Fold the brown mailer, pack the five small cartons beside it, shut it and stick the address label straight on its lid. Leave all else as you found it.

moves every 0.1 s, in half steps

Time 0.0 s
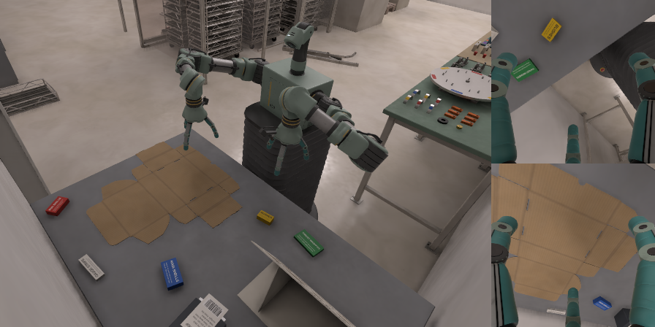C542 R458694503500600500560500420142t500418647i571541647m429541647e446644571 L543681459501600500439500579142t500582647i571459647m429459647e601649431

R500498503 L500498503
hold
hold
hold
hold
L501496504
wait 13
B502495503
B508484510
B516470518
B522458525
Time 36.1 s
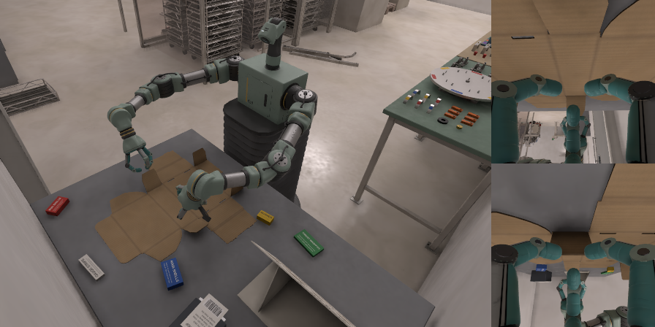C542 R405729488542580457590470532032t500476633i521512633m480512633e413678577 L456725435466587537465525410032t500524633i521488633m479488632e535682451

L586534418
L581548425500496500500
L573568431
L564578442500496500500
L544562462
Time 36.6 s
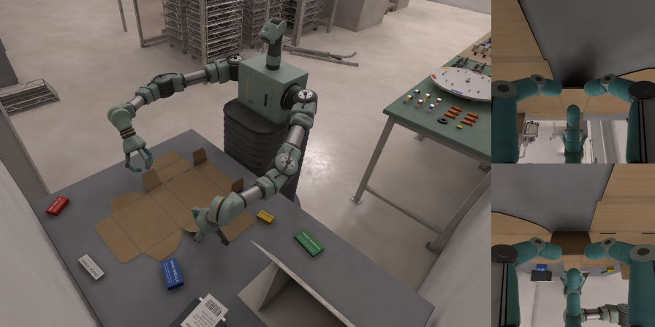C542 R405729488542580457590470532032t500476633i521512633m480512633e413678577 L469736421466586537467526409032t500524633i521488633m479488632e541685449

R504498502 L522534486
R509506496 L499512508502500503500
R516516488499500498500 L485506524505500506500
R522526483 L477506532507500510500
R524528482498500497500 L474506535510500510500
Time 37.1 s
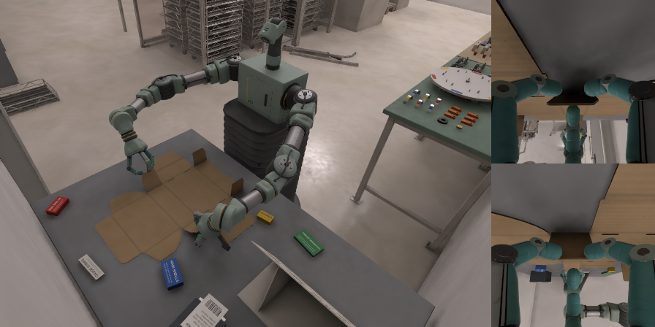C542 R407732486543579457590469532032t500476633i521512633m480512633e414679575 L469741421462584539466527410032t500524633i521488633m479488632e541688450

R519520486 L476492531509500508500
R514510492 L479478528509500508500
R509502496 L482462526506498508500
R509498498 L483458528505500506500
R517488490501500502500 L478456531
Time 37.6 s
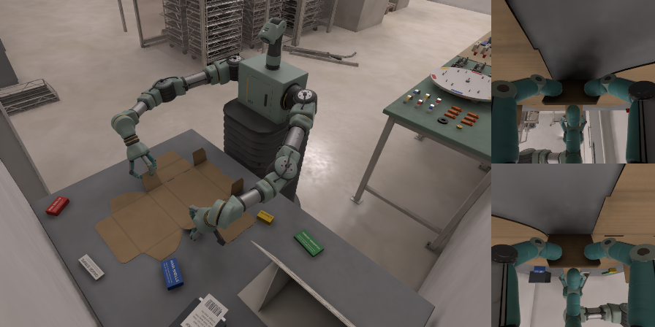C542 R409735484543579456589469532032t500476633i521512633m480512633e415681573 L464737426458580543465530411032t500524633i521488633m479488632e541689450

R526478481502500503500 L470456537500500500500
R533474470 L465460544
R539474466 L462468546500500500500t500500499
R544482459496500498500 L460480550505500504500
R548492457492500493500 L457492550508500507500t500499499
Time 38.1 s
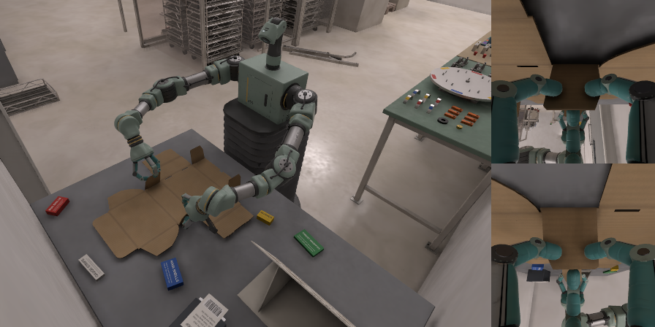C542 R415731478542580457590469532032t500476633i521512633m480512633e417679569 L458731433458579544465530411032t500525633i521489633m479488632e540688450

R549508456492500493500 L457508552508500507500
R548522457 L457522552i500499500e467534522
R546534458 L457532550
R541542462 L462542546
R534550469i499500499 L469548538
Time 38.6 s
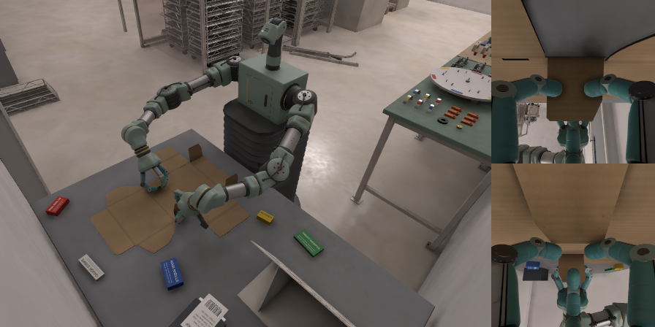C542 R424736468545577454589468533032t500476633i521512633m480512633e422684562 L449735443456577546464532412032t500524632i521488632m479488632e535694454

R528550477 L477552530i500499500
R517536490 L487538520
R510520497 L494520512
R504504502 Lt500500501i500499501
R502494506 L502492503
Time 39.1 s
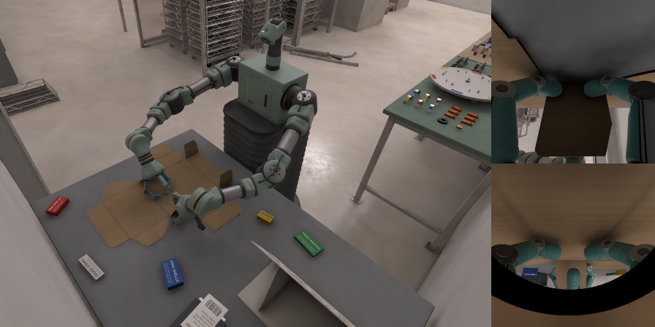C542 R427743465545577454589468533032t500476633i520512632m480512633e426688558 L445743446456577546464532412032t500524633i521488633m479488633e532698456

R494468515501500502500 L511468494497500500500
R482440526504500505500 L521438482495500496500
R472416533509500508500 L530416473491500492500i499500500
R469408538511500512500 L536408471488500487500
R468406541516500515500 L536408468482500483500
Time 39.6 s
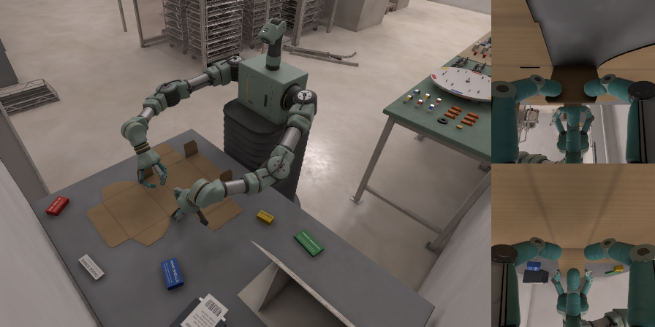C542 R423730470541581458590471531032t500476633i520512632m480512633e422680561 L450731442459581542466529411032t500524633i521487633m479488633e535691453

R470412540518500517500 L534412469482500483500
R479436528515500514500 L526436478485500486500
R489464518 L516464491
hold
hold
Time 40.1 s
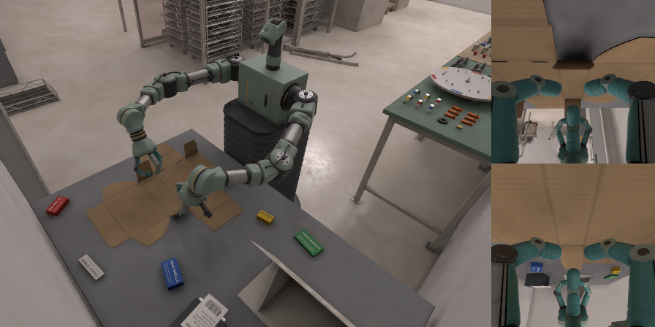C542 R419721474535587464592475529032t500476633i520512632m480512633e420669563 L454721437465587536468525409032t500524633i520487633m479488633e536681450

hold
L502496503
hold
hold
L501496504
R501498504
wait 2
R505538504510502510500t500496500i504502501m496502500 L506520501505500504500
R510578503521502522500 L509546496510502510500
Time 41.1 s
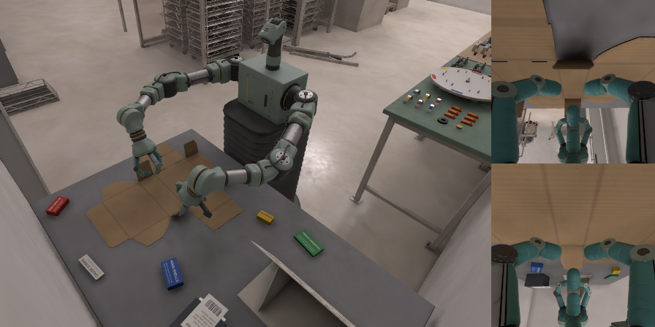C542 R419721474535587465592475529032t500476633i520512632m479512633e420669563 L454721437465587536468525409032t500524633i520487633m479488633e536681450

R514616499531502532500i503502500 L514568489515502514500
R515620496532502533500 L515570486515502514500
R510596500524502525500 L511552492510502510500
R507568502 L506528501
R502546506 L494512515
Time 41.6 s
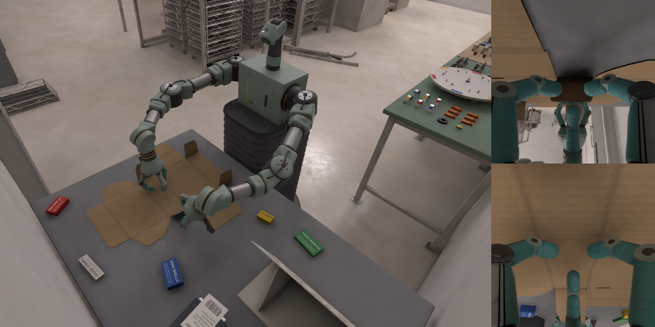C542 R420743474518597481596487524040t500472633i524514632m476514633e428675553 L456733435460580544464530412032t500524633i520487633m479488633e537689451

R502534506 L484510525501500502500
R502524506 L477514532502500503500
Ri501500501 L474512532
L466494538500500500500
L459474546
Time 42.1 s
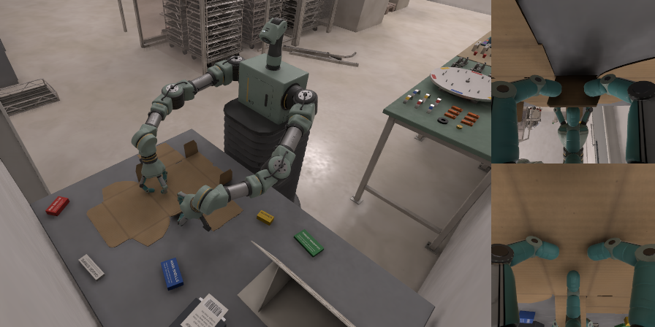C542 R420746474516597482596489524039t500473631i523514631m476514633e429677552 L451736440458579545463531412032t500524633i520487633m479488633e535691453

Ri502499503 L457462550498500497500
Rt500499503 L456466551499500498500
Ri502499504 L457480550502500503500
L457494550508500507500i500501499
Rt500498504i503499504 L456510551508500507500
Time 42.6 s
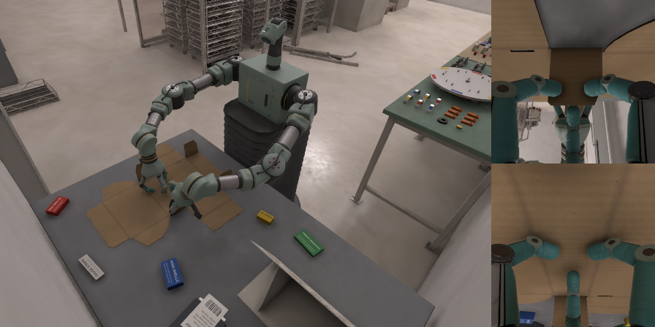C542 R420746474515597482596489524039t500473631i523514631m476514633e429677552 L443731449458579545463530412032t500524633i521488633m479488633e530691455

L456522551e463528530
L456534548t500500499
Ri504499504 L461544544
Rt500497503 L468550537
L476554528
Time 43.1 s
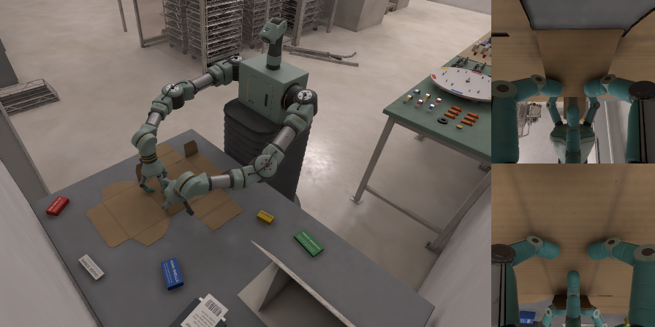C542 R420746474515597482597489524037t500473632i523515632m478513633e429677552 L434737459456577547463532413030t500524632i520489632m480489632e524696460

L486544521
Ri506498504 L490536517499500498500i500499501m499500502
R508518501499500496500t500495504i507497505m490505502 Li501499501
Rt500494505i508497505m487507502 L492518513
R507516500i509497505m485508502 L501492504494500492500m501501503
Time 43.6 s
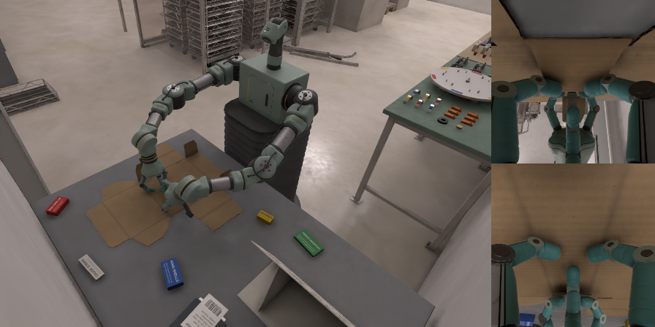C542 R419746475515597483597490523030t500474631i520515631m485509631e429677551 L433740459454574548462533413032t500524632i520488632m479488631e523698462

R507516500t500493506i510497506m483510502 L511462494490502490500
Ri511497506m483510502 L521436484486502485500
Rt500492506i512496506m487507501 L529418476482502483500m499499503
Ri512497505 L535408466478500481500i501500501
Ri512497505m504497500 L535410464478500481500m499499499
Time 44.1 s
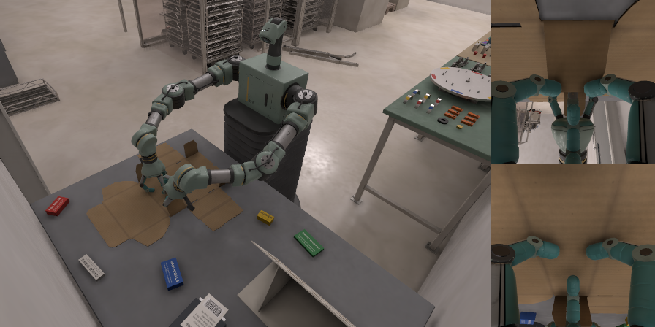C542 R420746474515597482597489523044t500473632i522514633m468519633e429677552 L436730457460581543464529412031t500524632i521488633m480489634e525689458

Rm508495500 L525436474i500501500
Rt500493504i512499504 L512464486493500490500i499500499
Rt500494504m505497500 L505488496m500500499
Ri512500504
L501500502500500500500
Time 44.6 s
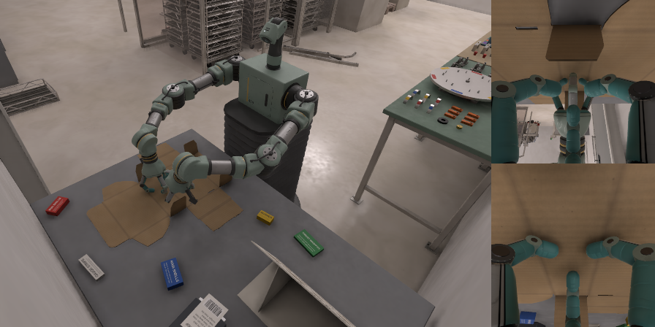C542 R420746474515597482597489523040t500472633i524513633m475514633e429677551 L441721452466587537466525409032t500524632i521488632m479488633e525681456

Rt500494504i512500504
hold
hold
Ri512501505 L498498501
R499514508499498496500t500501502i502499503m504498500 L500500507t500504500i504498500m496498500
R489484518493498490500t500503499i496498499m506497497 L513512538496500495500
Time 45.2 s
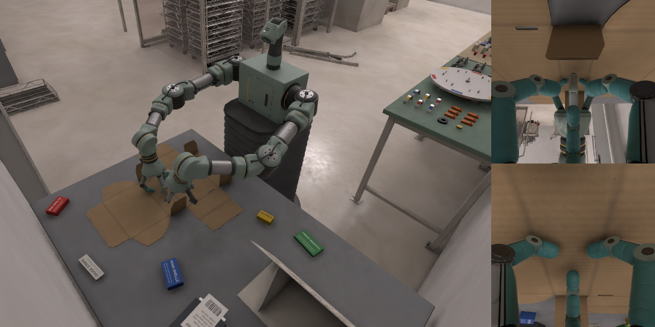C542 R420746474515597482597489523039t500472633i524513632m476513633e429677552 L441721452466587537466525409033t500525632i521487632m479488632e526682456

R478446531486498485500t500511495i485492492m515492491 L529526576492500493500m497498500
R468410544480500480500t500518490i477487483m521488484 L543538605490500490500e546558488
R463384550476500478500i481490487m517490489 L551540619488500491500e542562493
R452394563476500478500t500493504i510506507m490506507 L558546611488500491500
R440412573476500478500m486509511 L565556594488502491500
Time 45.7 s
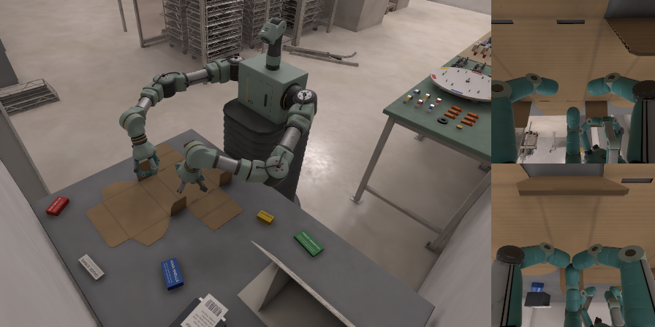C542 R413729482528591469595480525012t500483629i512506627m489506627e418671566 L450730472471591530468520407040t500528632i524486632m476486633e535692453

R436440575480498480500 L566562561490502490500
R454466555t500496502 L547546530
L527524510
R497494510498500497500
hold
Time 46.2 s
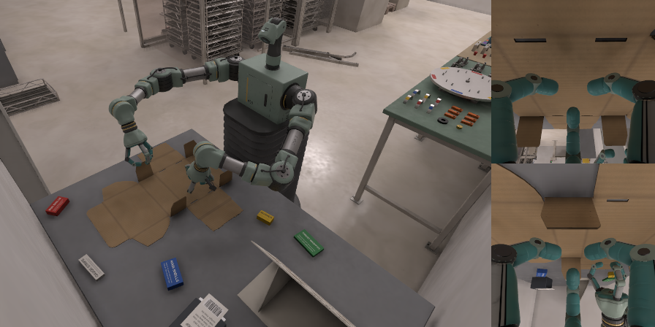C542 R405723490535586463593474528032t500476632i521512632m479512633e412670577 L457737477475593527468518407040t500528632i524486632m476486633e540697453

hold
hold
R469512536492500493500 L519528498499500498500
R444526559486500488500 L533558498495500496500
R450544553485502486500 L535570496
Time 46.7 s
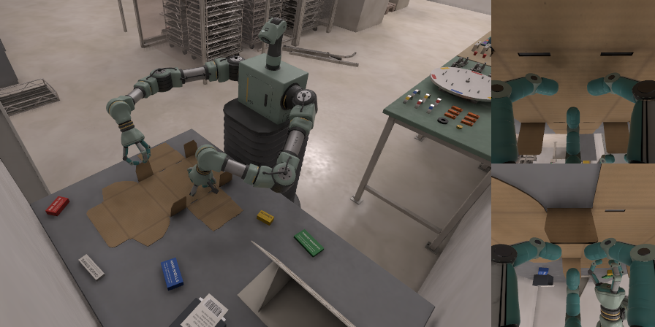C542 R400726495538583459592472529032t500476632i521512632m479512633e411672581 L460743476476594526468517407040t500528632i524486632m476486633e542699452

R486548518487500490500 L520556500
R520534483 L510532500
R536514465496500498500 Lt500501501
R542500456495500496500 L506520501t500502503i502501503
R544502455492500493500
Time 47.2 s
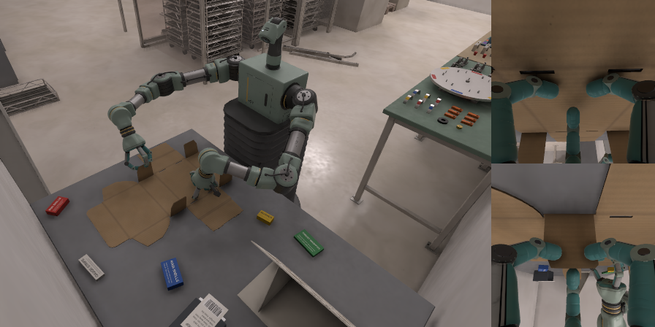C542 R404731492542579455590469530032t500476632i521512632m479512633e412678581 L461746476476594524468515407037t500526630i522485630m476486633e545702453

R544512455492500493500 Lt500503504i504502504
R545522454 Lt500504504i505502504
R544534455 Lt500504505i505502505
R542542459 Lt500505505i506503505
R534552465 Li506503505
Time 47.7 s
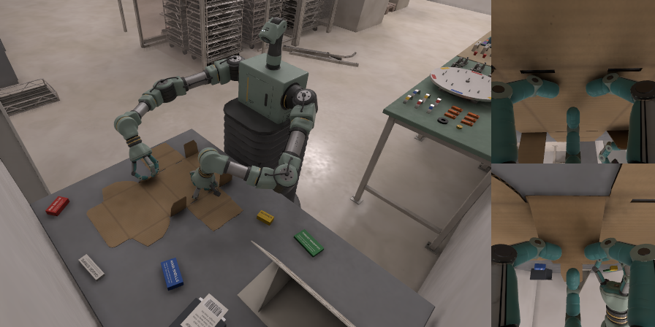C542 R412737483544576453589468531032t500476632i521512632m479512633e415683575 L461746476476594524468515407037t500526631i522485631m476486633e544701453

R527552472 Li507503505
R517540482 Lt500506505i508503505
hold
R503506498 Lt500506505i509503505
R501500502t500500501i500500501 Lt500507505
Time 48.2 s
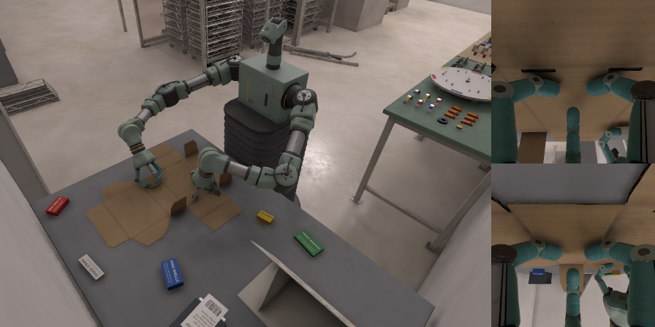C542 R414742480544576453590468531032t500476632i520512632m479512633e417687571 L462745476476594524468515406037t500527632i522486632m476486633e544701453

R493476510503500500500 Li510502505
R484446522505500504500 Li511502505
R473420530509500508500 Lt500507505
R468408537514500512500 Li512502505
R466408538516500515500 Lt500508505
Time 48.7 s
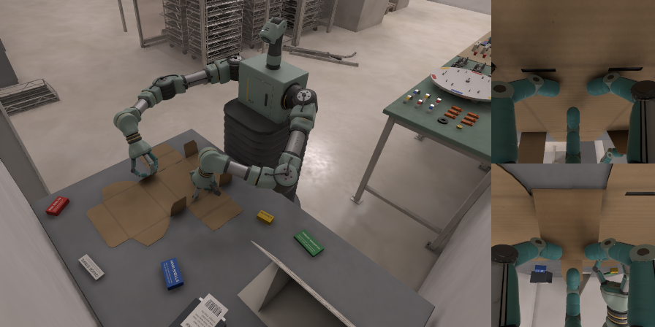C542 R410731485540581457591471529032t500476633i521512633m479512633e414680574 L461745476476594523469515406038t500527632i522486632m476486633e544701453

R468412537520500517500 Li513502505
R478436527
Lt500508505i514502505
R496488505504500502500
Lt500509505i515501505
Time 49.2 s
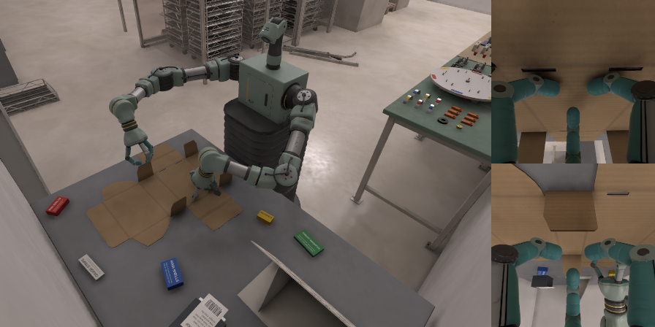C542 R406721489534586463593475527032t500476633i521512633m479512633e413669576 L461745476476594523469515406038t500527632i522487632m476486633e544701453

hold
Li516501505
hold
hold
R502500496 Lt500509505i517500505
R502502493
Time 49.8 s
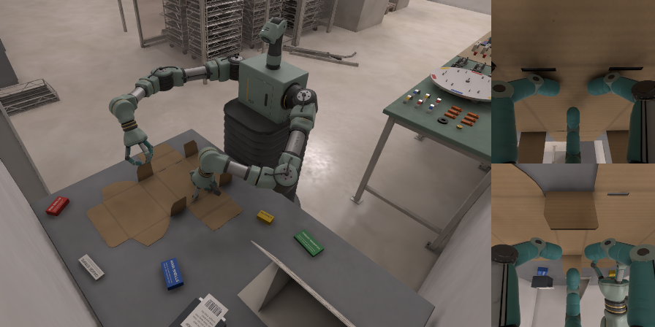C542 R406721489534586463593475527032t500476633i521512633m479512633e413669575 L461745476476594523469515406038t500528632i522487632m476486633e544701453

hold
Li518500506
hold
Lt500510506
Li518500506
R499502508501500502500t500501499i499499499m501500499 Li519499506
R485512536505500506500t500503498i496497498m504498498
R473524570510500510500t500501500i499499500m501500500 Lt500509505
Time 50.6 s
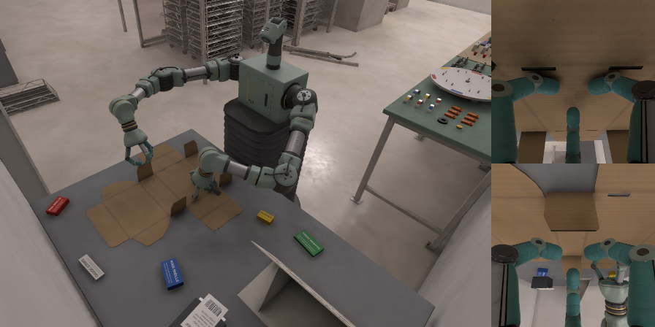C542 R406722489534587463593475527031t500477632i520512633m480512632e413669576 L461745477476594523469515406039t500528633i524487632m476486633e544701453

R465534596515500514500t500502499i497499499m502499499 Li518498506
R469538608516500515500t500499501i501501501m499501501
R475542611516500515500
R484544612516500515500t500499501 Li518498506
R488546611518500514500
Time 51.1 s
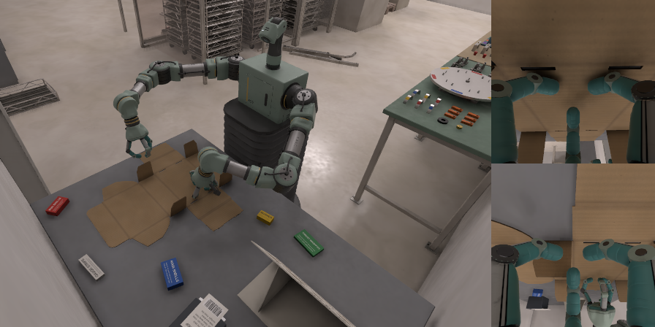C542 R399730511524593473595483525029t500477633i519511633m481511632e407669593 L461745477476594523469515406040t500528633i524487632m476486633e544701453

R491546612519500516500 Li518497506
R490544610519500516500
R491544612518500514500
R490544610516500515500
R492544603515500514500 Lt500508504i518497507
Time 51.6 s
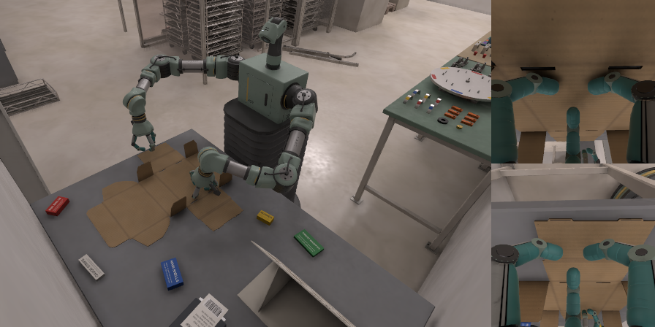C542 R396739532515597483597489523029t500477633i519511633m481511632e405669610 L461745477476594524469515406040t500528633i524487632m476486633e544701453

R495540571513498510500
R501534534 Li517496507
R503530508
R505526496
R505518496
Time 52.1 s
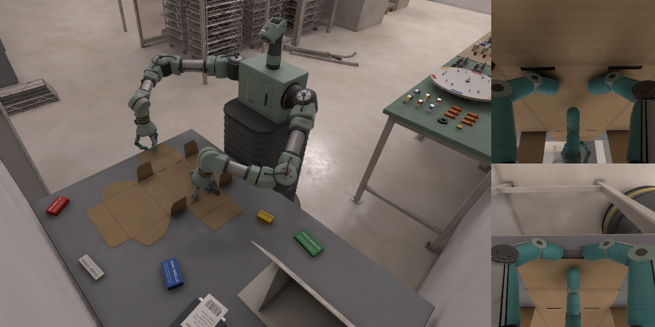C542 R395747544509599490597493523029t500478632i519511632m481511632e405671616 L461745476476594524468516406040t500528633i524487632m476486633e544701453

Li517496507
Ri501500501 Lt500507504
R503508498 Li517495507
hold
Rt500499502i502500502
hold
R505506496i502500503
R510506493
R513504488t500499503 Li517494507
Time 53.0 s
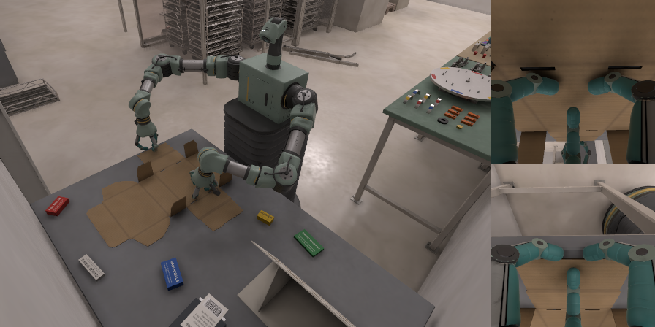C542 R396747543509599490597493523028t500478632i519511632m481512632e405671615 L461745476477594524468516406040t500528633i524487632m476486633e544701453

R515504486i502501503
R512506489499500498500t500498502 Lt500506503
R508506494i501503503
hold
Li517494508
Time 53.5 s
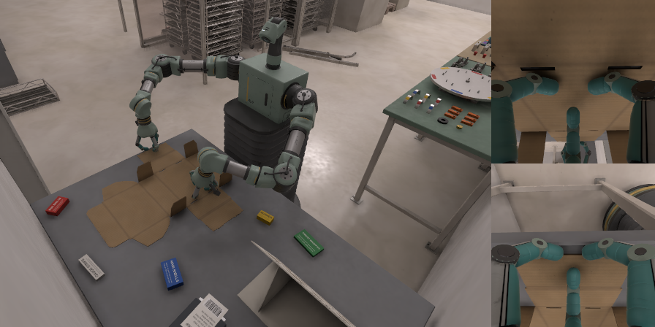C542 R397747542509599490597493522028t500478633i519510632m481512632e405671615 L461745476477594524468516406040t500528633i524486632m476486633e544701453

Ri502504503
R505504496494500492500
R505502496481498482500i502504503 L506524501503500500500
R503500498471498472500i502504503
R503498498465498466500i502504502
R503496498464500465500i502505502
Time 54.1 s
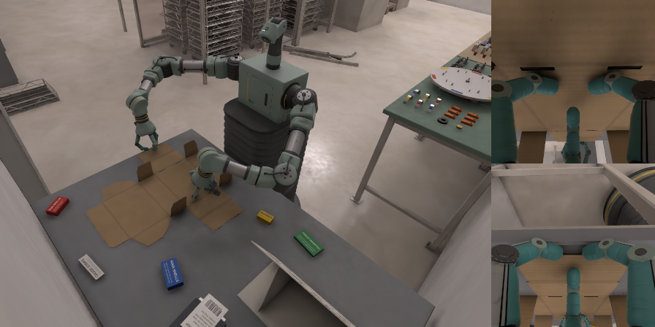C542 R397746542521595478596485524029t500477633i519511633m481512632e406675620 L461745476477594524468516407040t500529633i524486633m476486633e544701453

R503494498462500466500
R503490498470500473500 Lt500505503
R505488496
R506482495
R508476494
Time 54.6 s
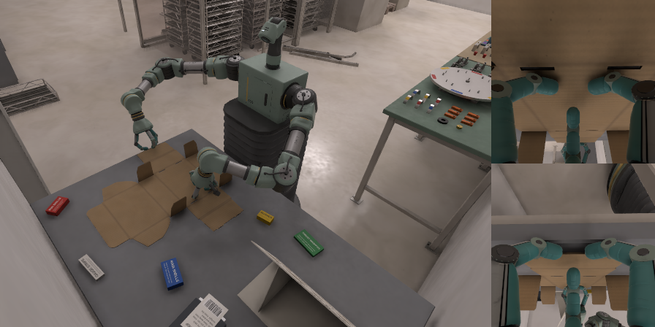C542 R397745542535585462593474527031t500476634i521513634m481512632e407679626 L461745476477594524468516407040t500528633i525486633m476486633e544701453

R510468493i499502500
R510464490
R515460486t500501500i498501500
R518458481t500501499 Li516494508
R524458475i497501499
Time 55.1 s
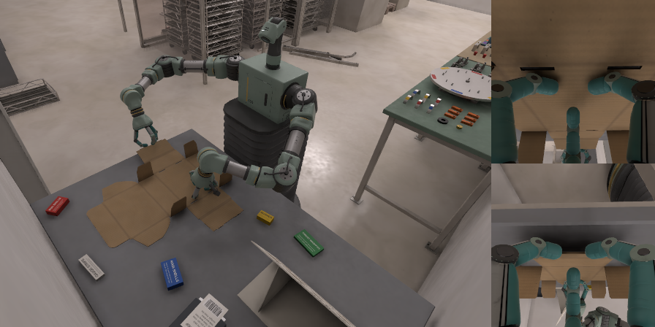C542 R398738541535585461593474527032t500476634i522513634m481512632e407677626 L461745476477594524468516407040t500528633i524486633m476486633e544701453

R529462468t500502499i497501499
R532468466498498497500i496501499
R534476465494500495500t500501499i497500499m501499500 Lt500504502i516494507
R535488464492500493500t500502499i495498498m503498498
R537502462t500504498i493496497m506496496
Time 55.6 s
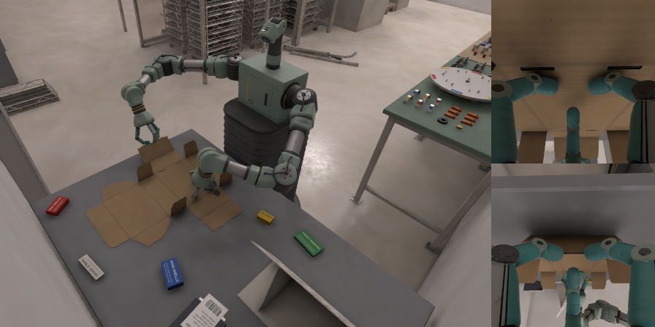C542 R402731536537584459592473528028t500479631i520512630m482511632e406675625 L461745476477594524468516407040t500529633i524486633m476486633e544701453

R532510469t500505498i492495497m508495495
R526514475t500504500
Ri497498501m503498499
Rt500498504i501500504m499501501
Rt500496506i505500506m497502503 Lt500503502
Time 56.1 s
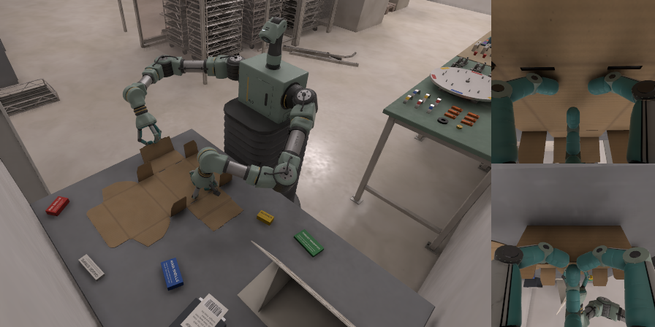C542 R405731533538583458592473528010t500486625i509509624m489506628e406675623 L461745476477594524468516407040t500529633i524486633m476486633e544701453

Rt500494506i507501507m496503503
Rt500493506i508501507m495502502
Ri509501507m496502502
R508520494i509502507 Li516493507
R510536490503498500500m498501501
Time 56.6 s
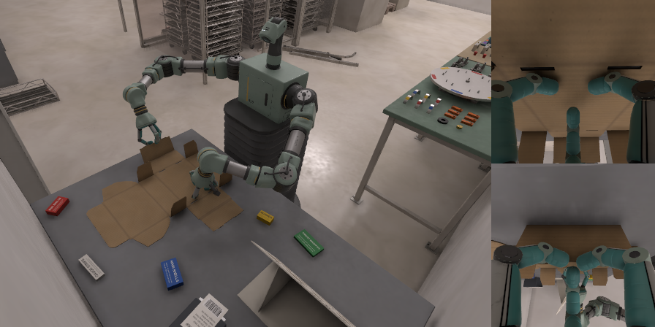C542 R405731533538583458592472528015t500486626i509508625m483510631e406676623 L461745476477594524468516407040t500529633i524486633m476486633e544701453

R513556488505498504500t500493507i510502508
R520574480510498507500
R525574474512500509500t500497502i513501511m498501501
R524534472508500507500i512503510 Lt500502502
R518480481t500499500i506502504e497480482 Lt500503502i516494507
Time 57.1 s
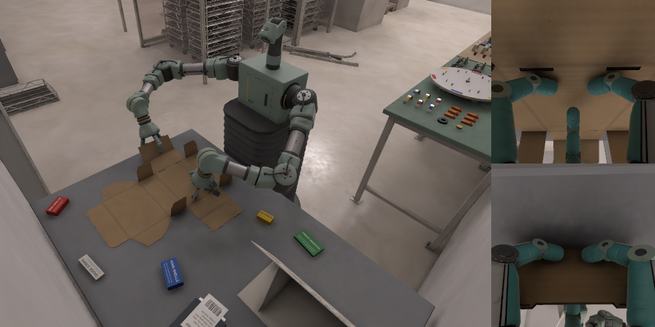C542 R408742529535586463593474528028t500478632i519511632m481511632e406679618 L461745476477594525468517407040t500527633i524485633m476486633e544701453

R521448484i504501503e496466488
R527436482500500503500i501500500e496466485 Li516496507
R532434476504500505500i498499499 L507524502
R540436473508500507500t500496499i501502498m496503500
R543446468514498512500
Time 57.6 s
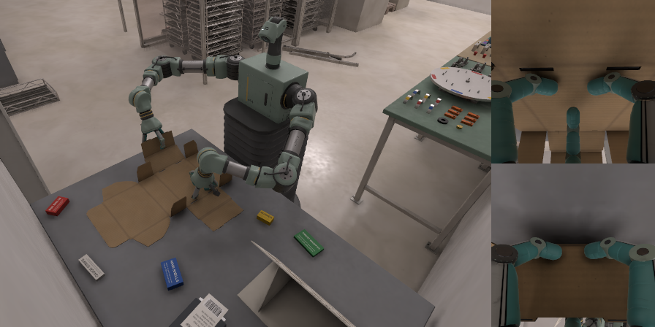C542 R413731526533588464593476527032t500475633i521512633m480511633e406672616 L461745476477594524468516407040t500528633i524485633m476486633e544700453

R546456465520500517500t500496499m497502500 Li516496507
R545464464523500520500t500498500i501502500 Lt500504502
R546468461525500524500t500495500i504504500m496502500
R546474461525500524500t500494500i506505500m495503500 Li516497507
R545482456525500524500t500494500i505505500m496502500
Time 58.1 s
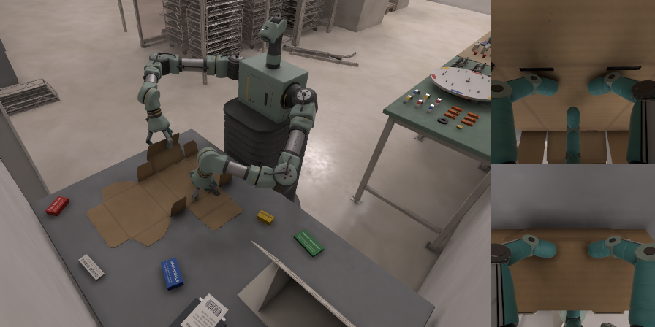C542 R421724519520595478596485524046t500468632i527514632m474515633e406663602 L461745476477594524468516407040t500528633i524485633m476486633e544700453

R544486455525500524500i504504500
R545492454525500524500
R545496454526500525500t500500501i500503501
R546500451525500524500t500501501 Li515497507
R542506453519500518500t500502500i498501501
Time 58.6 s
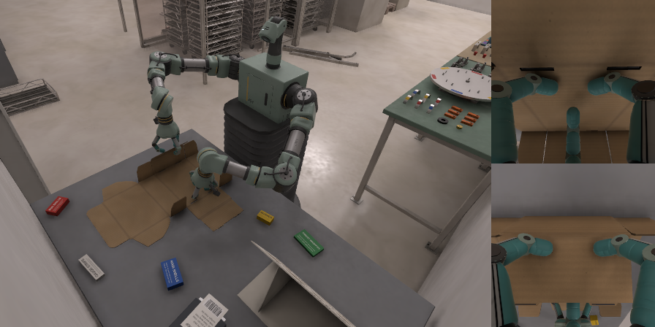C542 R429723511504600496597497523052t500465633i530518633m472516633e412654581 L461745476477594524468516407040t500528633i524485633m476486633e544700453

R542510456513500510500t500502500
R539514458508500507500t500502500i498499500
R535514464t500502500i497499500
R525510474502500503500i497499500 Lt500503502i515498507
R513498488t500499503i503502507m494503507
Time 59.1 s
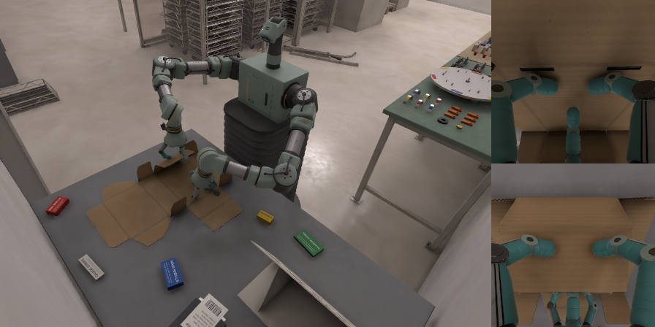C542 R436725503498600502597501523049t500468633i529517633m472516633e418654568 L461745476477594524468516407040t500528633i524485633m476486633e544700453

R503468498497500500500t500495508i507504511m491505511
R500436503495500496500t500492509i509505512m490506511
R505414496i507504508m496502505
R515406486t500495503m501500500
R525410474499500498500
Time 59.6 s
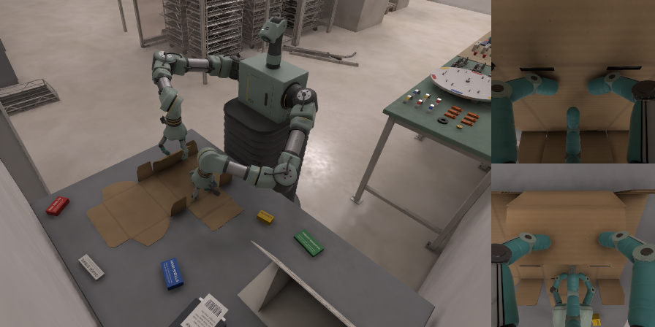C542 R437714502499600500597501523070t500460643i539523647m463521644e419647569 L461745476477594524468516407040t500528633i524486633m476486633e544700453

R529418468t500500499i499499499m502499498
R522442476t500501499i497499498
Ri497498497 Li516499507
Ri498498497
Ri499499498
